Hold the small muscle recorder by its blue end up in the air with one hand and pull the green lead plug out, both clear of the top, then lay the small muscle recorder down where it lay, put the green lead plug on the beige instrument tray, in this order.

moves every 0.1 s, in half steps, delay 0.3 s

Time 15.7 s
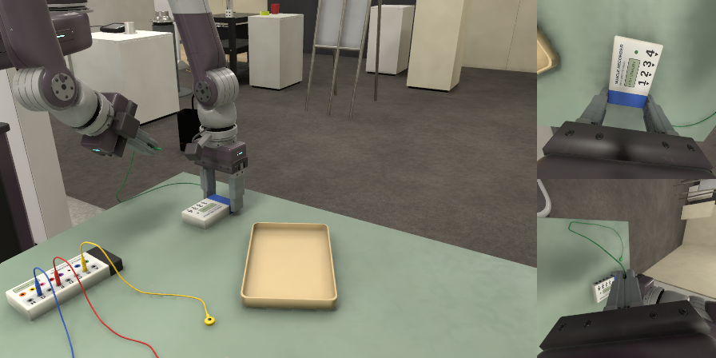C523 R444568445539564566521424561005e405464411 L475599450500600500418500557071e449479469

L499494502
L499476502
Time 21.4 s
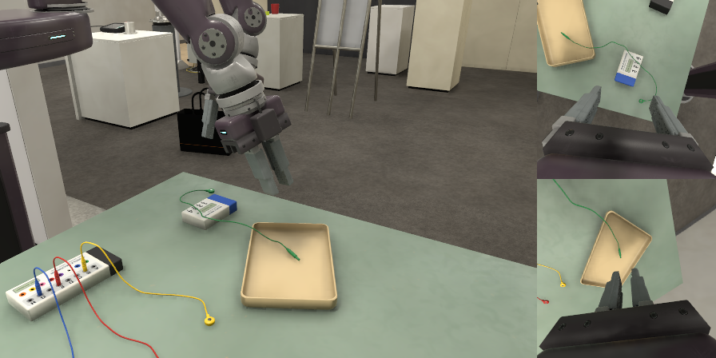C523 R503571406535593496575474561020e431469416 L479569459483590461410502544085e453457493

hold
hold
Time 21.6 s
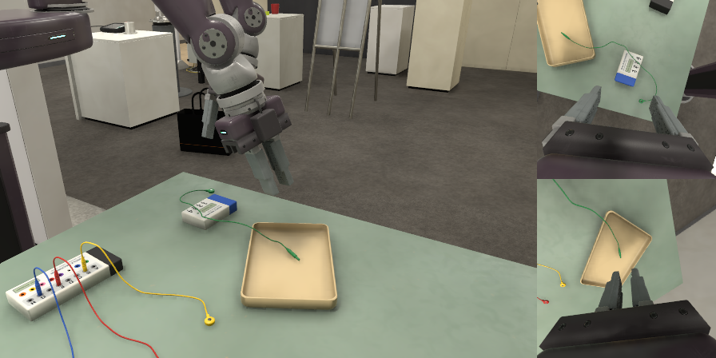C523 R503571406535593496575474561020e431469416 L479569459483590461410502544085e453457493

hold
hold
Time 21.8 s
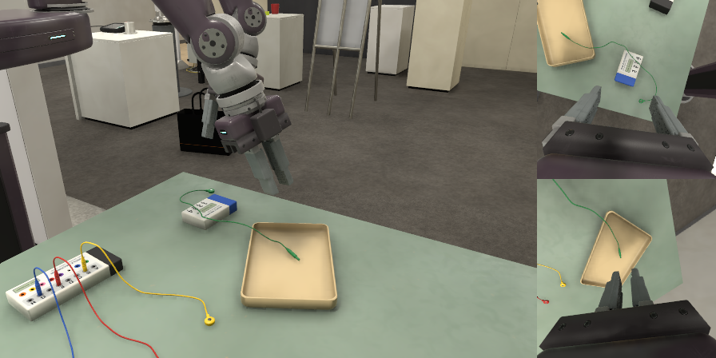C523 R503571406535593496575474561020e431469416 L478569459483590461410503544085e453457493

hold
hold
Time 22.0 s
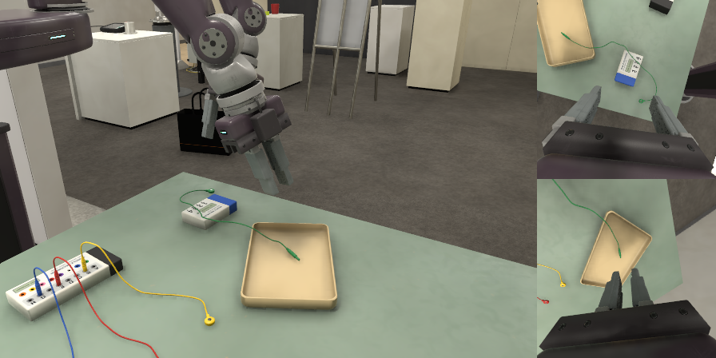C523 R503571406535593496575474561020e431469416 L479569459483590461410502544085e453457493

hold
hold
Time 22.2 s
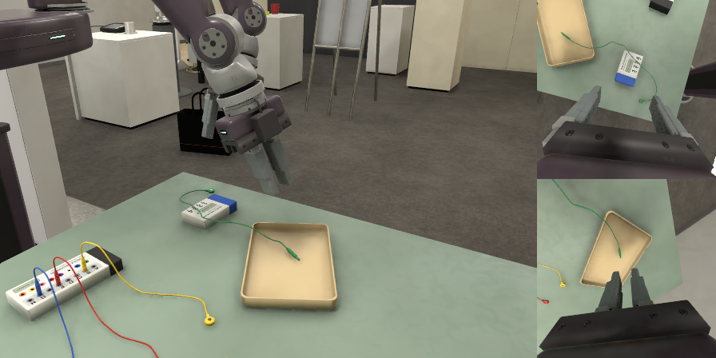C523 R503571406535593496575474561020e431469416 L479569459483590461410502544085e453457493

hold
hold
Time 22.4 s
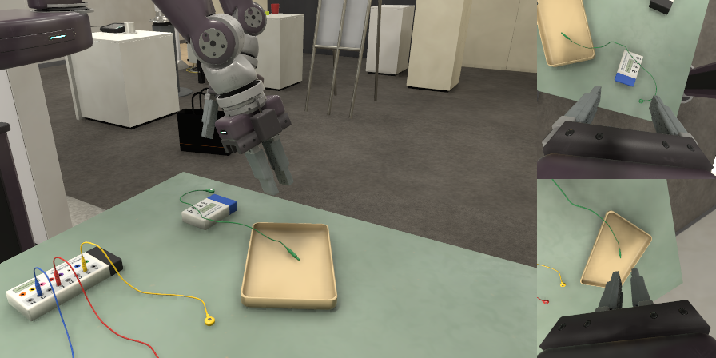C523 R503571406535593496575474561020e431469416 L478569459483590461410502544085e453457493

hold
hold
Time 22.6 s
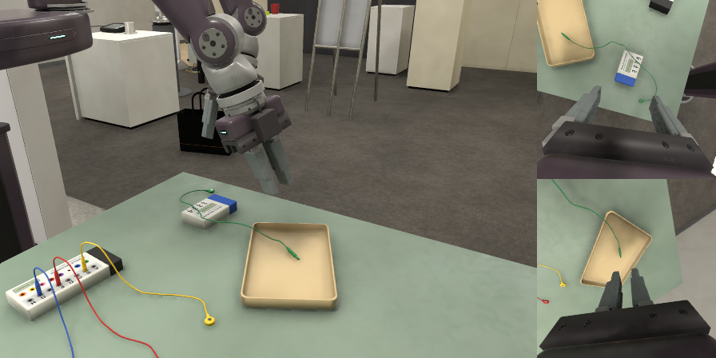C523 R503571406535593496575474561020e431469416 L479569459483590461410502544085e453457493

hold
hold
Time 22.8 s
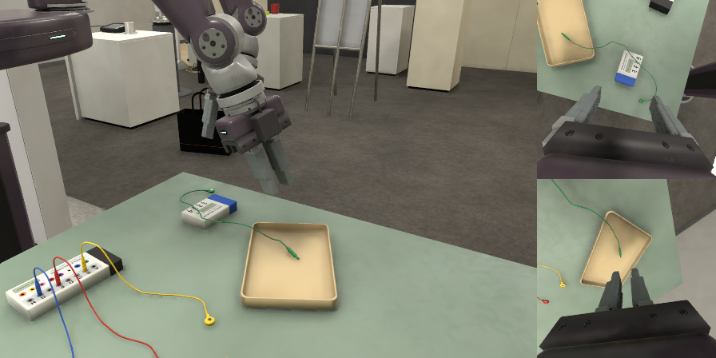C523 R503571406535593496575474561020e431469416 L479569459483590461410502544085e453457493

done
